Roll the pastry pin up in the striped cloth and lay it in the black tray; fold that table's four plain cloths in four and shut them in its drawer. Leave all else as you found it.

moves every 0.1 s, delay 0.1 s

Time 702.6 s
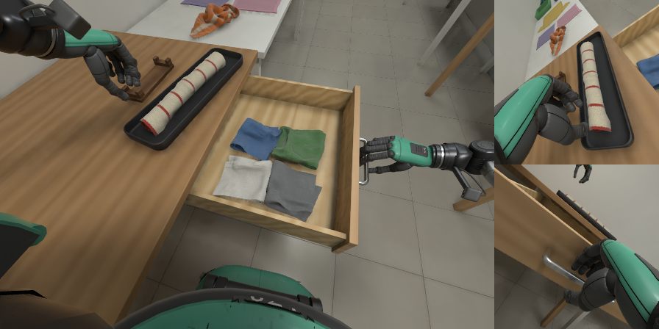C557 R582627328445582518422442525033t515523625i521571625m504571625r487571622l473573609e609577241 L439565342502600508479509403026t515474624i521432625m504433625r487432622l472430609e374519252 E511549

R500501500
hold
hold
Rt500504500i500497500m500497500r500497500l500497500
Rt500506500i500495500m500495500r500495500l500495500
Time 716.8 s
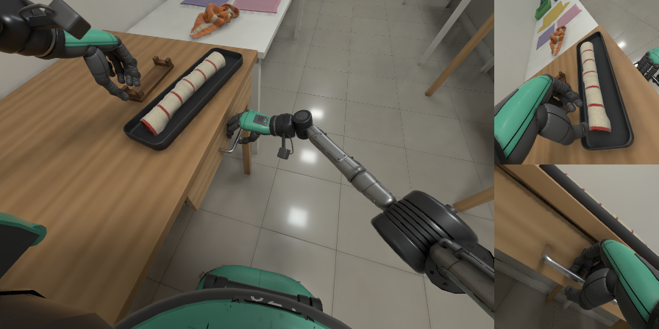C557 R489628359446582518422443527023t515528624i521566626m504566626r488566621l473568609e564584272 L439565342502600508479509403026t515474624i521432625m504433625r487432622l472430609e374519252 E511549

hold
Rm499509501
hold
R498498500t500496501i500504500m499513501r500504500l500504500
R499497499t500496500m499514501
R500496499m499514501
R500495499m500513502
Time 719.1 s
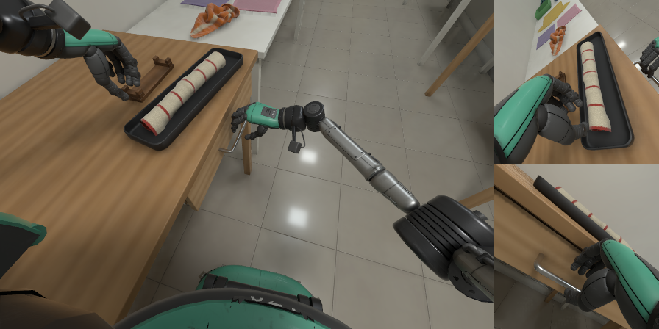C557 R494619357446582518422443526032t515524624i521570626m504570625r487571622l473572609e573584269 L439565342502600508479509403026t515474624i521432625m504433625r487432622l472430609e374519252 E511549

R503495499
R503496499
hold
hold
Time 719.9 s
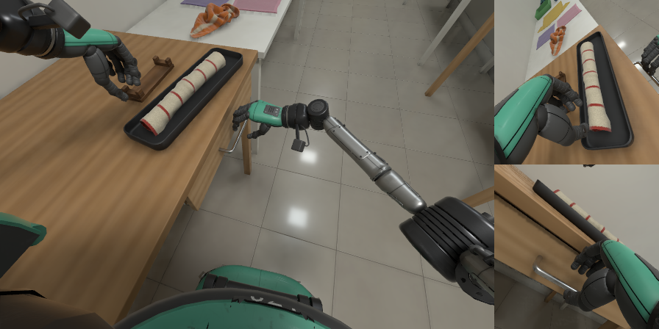C557 R496617357446583518422444526044t515518625i521576626m504576626r487577622l473579610e575583269 L439564342502600508479509403038t515479625i521426625m504427625r487426622l472424609e374520252 E511549

R509490495499500498500t500483500i500517500m500517500r500517500l500513498 L502494498t500518500i500483500m500483500r500484500l500484499
R512488493499500498500t500482500i500517500m500517500r500517500l500512497 L502492497t500518500i500483500m500483500r500483500l500484497
R514486492499500498500t500482499i499514500m500517500r500514500l500511495e520493496 L503491497t500518500i500483500m500483500r501485500l500486495
R516484492499501497500t500487498i499510499m500513500r500513500l499511495 L504490496t500516498i500485499m500484500r501487500l500489495
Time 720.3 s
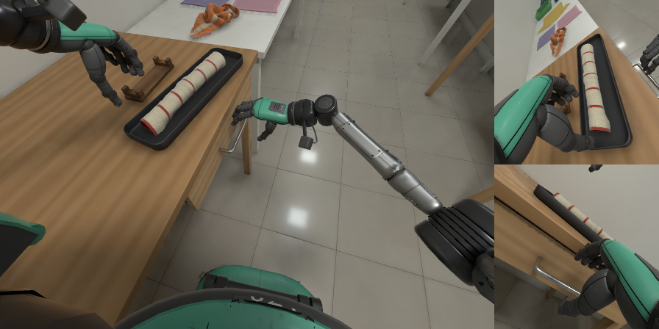C557 R501612354449584517420446527089t515495625i521599626m504599626r487598622l473596606e582582267 L440562341502600508479509403083t515502625i521403626m504404625r487404622l472403606e374520252 E511549

R517483492499501497500i500507498l499508496 L504489496i500491498r500491500l500492496
R517483491499500497500 L503489496r500493500
R517483491499500497500 L503489496
R517483491499500497500r500501500 L504489496m500499500
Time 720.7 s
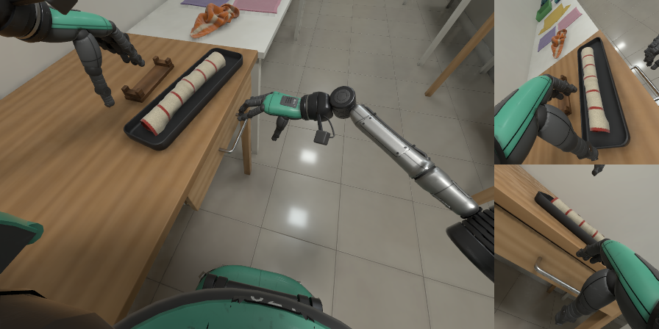C557 R508606350453587517418450529096t515488623i521602625m504606626r487606622l472604602e590578265 L442557339502600509479509403096t515512623i521398625m504394625r488394622l472396602e374520252 E511549

R517483491499500497500 L504490496
R517483490498501497500 L503490497
R516483489498501497500 L503491497
R515483488498501497500 L503492497
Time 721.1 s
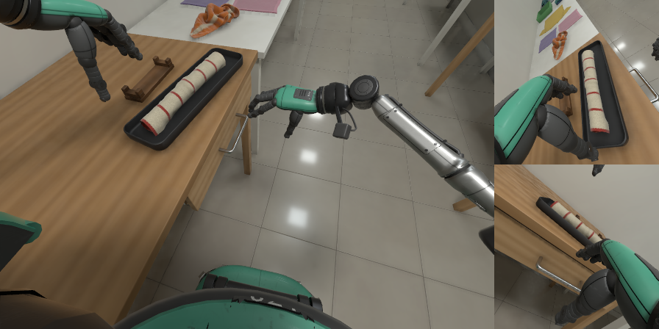C557 R515599346457589515416455531096t515488623i521602625m504606626r487607622l472604602e598574261 L443553338502600509479509403096t515512623i521399626m504394625r488393622l472396602e374521253 E511549

R515483488498502496500 L503492497
R515484488499502496500e519486492 L502492497
R515484487499502496500 L502492497
R515484487498502496500 L503493497
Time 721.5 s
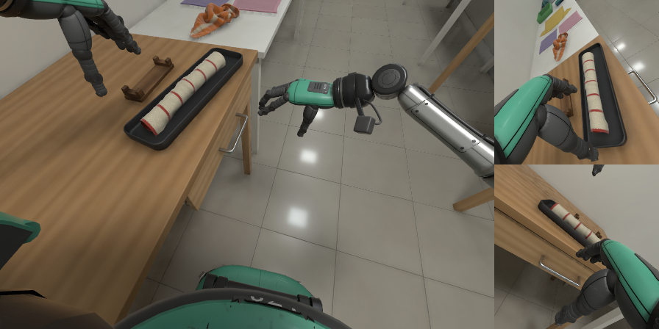C557 R522592340463592515415460534096t515488623i521602625m504606626r487607622l472604602e605569258 L444550337502600508479509403096t515512623i521399626m504394625r488393622l472396602e374522254 E511549

R515482487498502497500 L503492497
R515483487498502497500 L502493497
R515484487498502496500 L502493497
R515484488498502496500 L503493497
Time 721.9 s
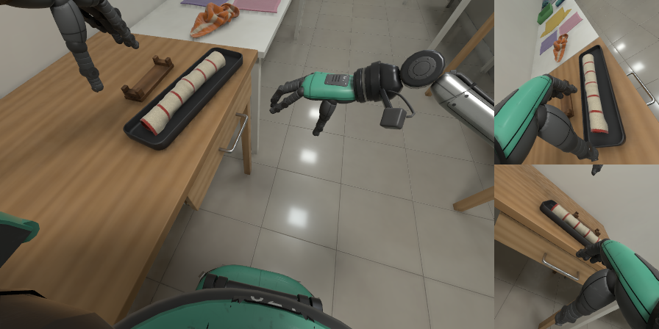C557 R528585335468594513414466538096t515488623i521602625m504606626r487607622l472604602e611564254 L445547335502600508479509403096t515512623i521399626m504394625r488393622l472396602e374523255 E511549

R515483488498502496500 L503492498
R515484488498502496500 L502493498
R513486489498502496500 L502493498
R511488491499502497500 L502494498
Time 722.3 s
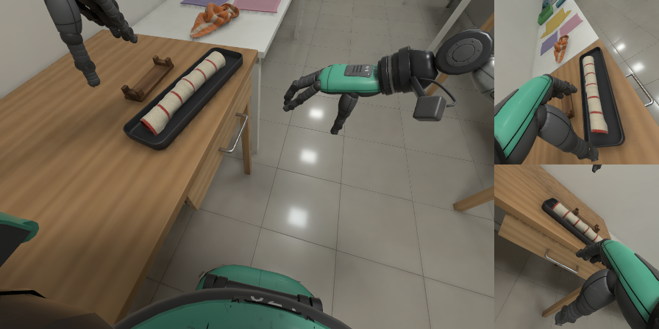C557 R534579330474596512413472541096t515488623i521602625m504606626r487607622l472604602e615559250 L446544335502600508479509403096t515512623i521399626m504394625r488393622l472396602e374525258 E511549

R509489492499501498500 L501495498
R507492494499501499500 L501497499
R505494496 L501498499
R503497498499500499500
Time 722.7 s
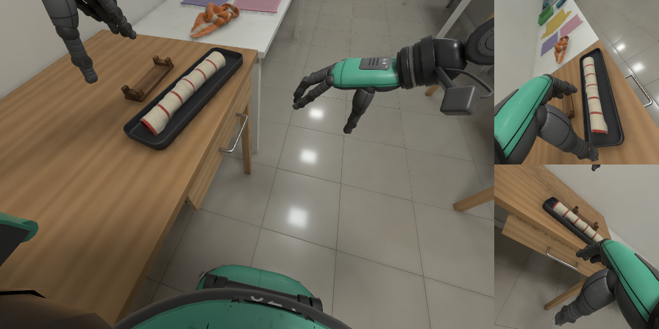C557 R537575327476596512414474543096t515488623i521602625m504606626r487607622l472604602e617557247 L447542334502600508479509403096t515512623i521399626m504394625r488393622l472396602e375526259 E511549

hold
R500500500500500500500
hold
hold
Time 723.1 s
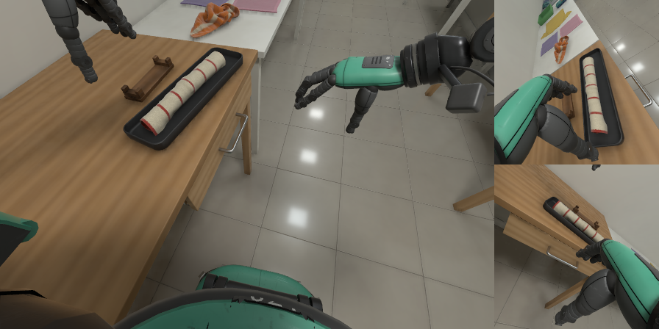C557 R538575327477597511413474543096t515488623i521602625m504606626r487607622l472604602e618556247 L447542334502600508479509403096t515512623i521399626m504394625r488393622l472396602e375526259 E511549

hold
hold
hold
hold
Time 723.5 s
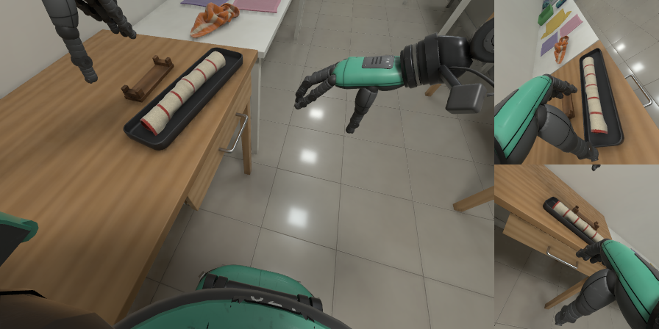C557 R538575327477597511413474543096t515488623i521602625m504606626r487607622l472604602e617556247 L447542334502600508479509403096t515512623i521398626m504394625r488393622l472396602e375526259 E511549

hold
hold
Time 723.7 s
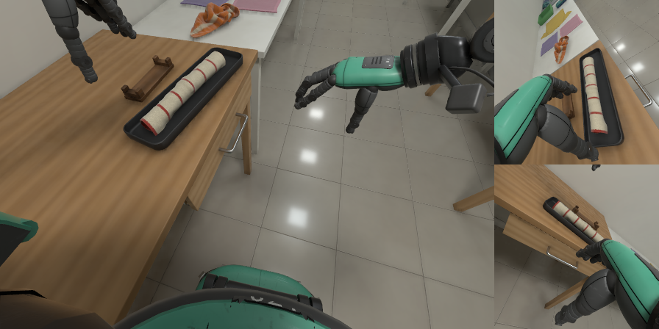C557 R538575327477597511413474543096t515488623i521602625m504606626r487607622l472604602e617556247 L447542334502600508479509403096t515512623i521398626m504394625r488393622l472396602e375526259 E511549

hold
hold
hold
hold
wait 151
done
